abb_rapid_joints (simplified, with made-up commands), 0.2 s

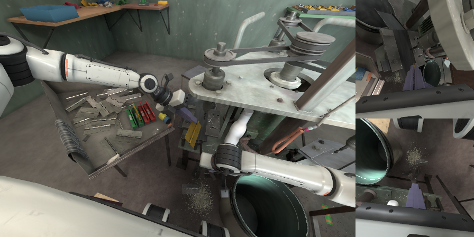R joints 59 28 -93 113 -136 85 88, 389 -74 504, 24 0 -97, 0 100 0, 0. L joints 101 40 -120 98 121 -28 34, 523 49 657, 20 -63 -75, -11 -77 62, 1. Torso joints 112. Head 15 48. Camera 146 21 1080, 65 17 -74, 26 -97 0
T_ROB_R: MoveAbsJ [59.2,28.1,-92.7,112.8,-135.9,84.6,88.2], v10, fine, tool0;
T_ROB_R: g_MoveTo 0.0;
T_ROB_L: MoveAbsJ [100.6,39.5,-120.4,97.9,120.8,-27.9,34.1], v10, fine, tool0;
T_ROB_L: g_MoveTo 1.4;
Set_torso [112.4];
Set_head [15.0,48.0];

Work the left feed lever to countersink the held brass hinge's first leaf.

T_ROB_R: g_MoveTo 0.3;
T_ROB_L: MoveAbsJ [103.2,36.0,-127.3,100.5,118.3,-17.1,45.6], v150, fine, tool0;
T_ROB_L: g_MoveTo 0.5;
Set_head [14.9,47.9];
